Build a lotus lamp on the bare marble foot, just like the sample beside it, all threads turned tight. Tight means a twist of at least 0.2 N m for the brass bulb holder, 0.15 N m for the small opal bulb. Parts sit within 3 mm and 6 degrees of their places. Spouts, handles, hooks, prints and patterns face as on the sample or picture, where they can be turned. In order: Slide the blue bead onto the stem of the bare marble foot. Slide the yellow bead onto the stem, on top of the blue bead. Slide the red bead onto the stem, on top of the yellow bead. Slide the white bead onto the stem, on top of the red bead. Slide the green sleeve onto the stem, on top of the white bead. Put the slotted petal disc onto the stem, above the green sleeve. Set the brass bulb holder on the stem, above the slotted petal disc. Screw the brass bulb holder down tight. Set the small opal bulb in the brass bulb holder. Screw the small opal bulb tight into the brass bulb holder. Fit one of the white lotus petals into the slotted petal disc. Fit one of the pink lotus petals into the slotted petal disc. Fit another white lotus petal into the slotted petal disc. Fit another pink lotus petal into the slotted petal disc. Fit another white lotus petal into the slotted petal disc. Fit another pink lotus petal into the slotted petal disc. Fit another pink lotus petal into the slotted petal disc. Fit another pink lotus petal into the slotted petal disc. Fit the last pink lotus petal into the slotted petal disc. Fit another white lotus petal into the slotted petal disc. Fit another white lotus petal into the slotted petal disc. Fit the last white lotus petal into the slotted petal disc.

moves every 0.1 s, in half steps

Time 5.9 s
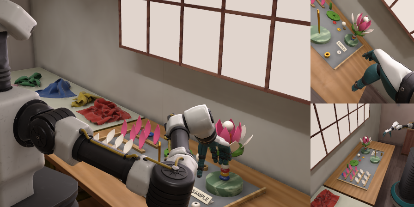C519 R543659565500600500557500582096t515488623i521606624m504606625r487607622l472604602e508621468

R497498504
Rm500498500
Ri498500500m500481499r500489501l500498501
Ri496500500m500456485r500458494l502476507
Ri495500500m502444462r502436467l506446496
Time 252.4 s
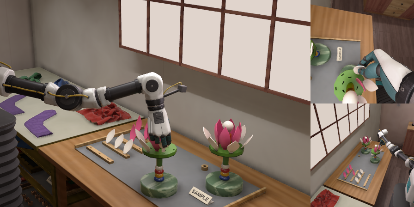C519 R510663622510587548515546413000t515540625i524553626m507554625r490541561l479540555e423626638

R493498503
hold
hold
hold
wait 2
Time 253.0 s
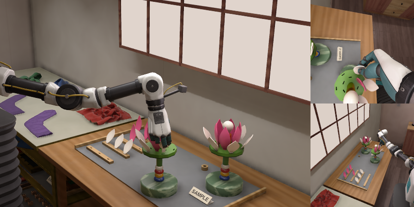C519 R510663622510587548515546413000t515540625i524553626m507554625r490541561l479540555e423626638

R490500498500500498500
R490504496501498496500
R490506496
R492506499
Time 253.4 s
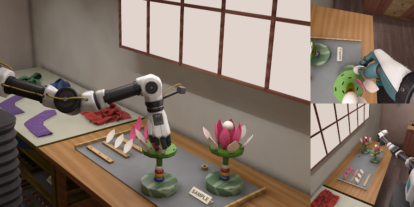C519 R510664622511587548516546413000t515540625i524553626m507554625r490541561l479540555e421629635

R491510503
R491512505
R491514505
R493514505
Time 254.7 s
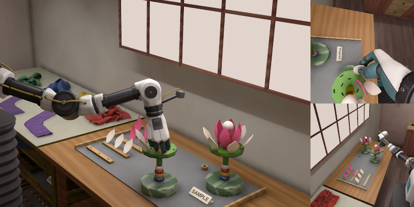C519 R510668622511587548516546413000t515540625i524553626m507554625r490541561l479540555e420632633

R494496501t500498500i500502500m500502500
R494494499t500496500i500504500m500505500
R493484493t500490500i499510499m500511500r500500501l500500501
R490472486t500487499i500515498m500510500r500500502l500500502
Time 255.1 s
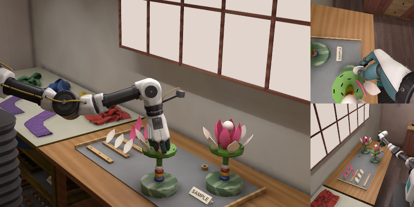C519 R510667621511587548516546413011t515534625i523558627m507561625r491541561l478540555e420632633

R488452476494494497500t500491499i500511498
R488438476488488496500t500496500r500500502l500500502
R490428500483472495500i500501500r499500502
R494428540477458492500l500500501
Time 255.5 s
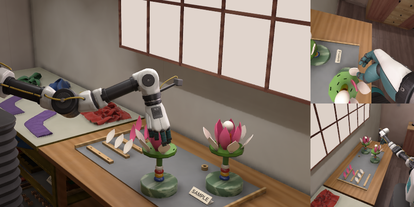C519 R508655619508590542528538412024t515527624i523566625m507566625r490541564l478540558e420629631

R494432576475450492500i500499500r500500502l500500501
R492442600477448490500
R490454614479450491500l500499501
R483468617481452493500r500499501
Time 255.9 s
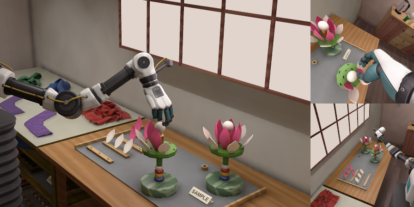C519 R507645637502596528559522422023t515528624i523565625m507566625r490541565l478540559e421633637

R479484618483452495500l501499501
R477496618485454496500
R473512617486456496500
R470522615486458498500
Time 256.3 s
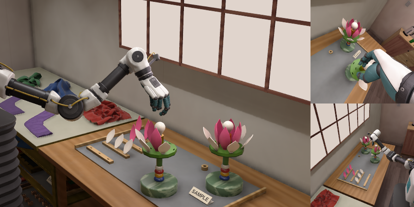C519 R503646660497598517581512442023t515528624i523565625m507566625r490540566l479539560e420640648

R468532610486458498500
R467536608488460500500
R467542606490460498500
R465542606490460498500
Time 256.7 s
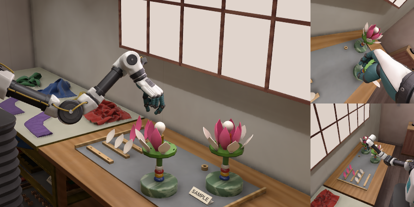C519 R497654681495600507594507465023t515528624i523565625m507566625r490540566l479539560e416649660

R463544604490460496500
R463542605492460497500
R461544605492460497500
R461542605493458495500
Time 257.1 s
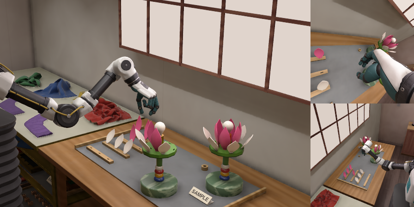C519 R490663701496600500600504492023t515528624i523565625m507566625r490540566l479539560e409657671

R461544603493458495500
R460544601493460495500
R459546603491460494500
R459544603491458493500
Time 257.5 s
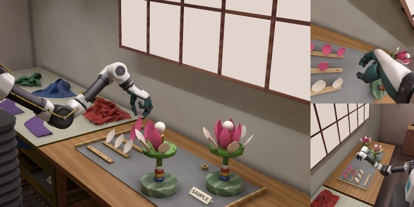C519 R484673721500600493598501520023t515528624i523565625m507566625r490540566l479539560e401663682

R457546603493456493500
R458548601493456493500
R459550595491456491500
R462550587489456490500
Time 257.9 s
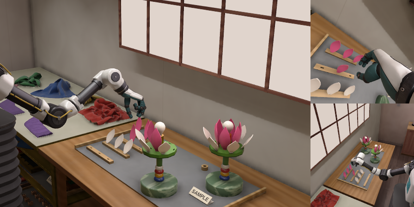C519 R476683741509599488588498548023t515528624i523565625m507566625r490540566l479539560e391666692

R471542566491462491500
R481532544493472493500
R489516520497484495500
R495506507498494498500
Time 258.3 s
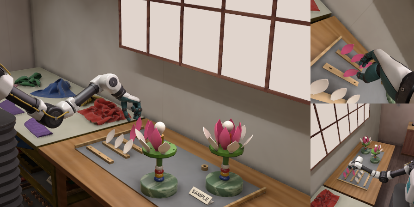C519 R473689748515598486578497562023t515528624i523565625m507566625r490540566l479539560e387667696

hold
hold
R496494499
hold
hold
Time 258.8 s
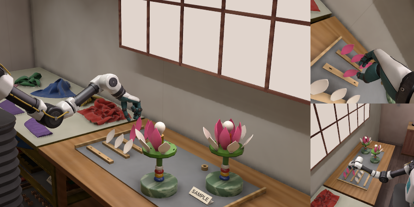C519 R473689749515598486578497562023t515528624i523565625m507566625r490540566l479539560e387667696

R500508498t500505500i500496500m500496500
R503520496
R503536492t500505500i500496500m500496500
R505542493t500505500i500496500m500496500
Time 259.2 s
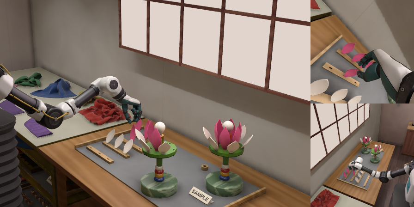C519 R474693748515598486578497562015t515532624i523562625m507562625r490540566l479539560e386668695

R505540493t500505500i500496500m500496500
R503530494t500505500i500496500m500496500
R501516496t500505500i500496500m500496500
Rt500505500i500496500m500496500
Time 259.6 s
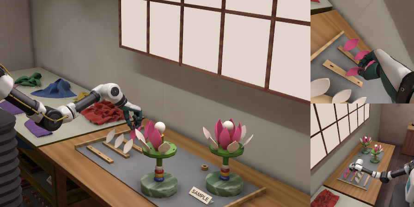C519 R475700747515598486578497562005t515538625i523557625m507557625r490540566l479539560e386669693

Rt500505500i500495500m500495500
Rt500504500i500495500m500495500
Rt500502499i500498500m499500500
Rt500506498i499499499m499499499r500500499l500500499
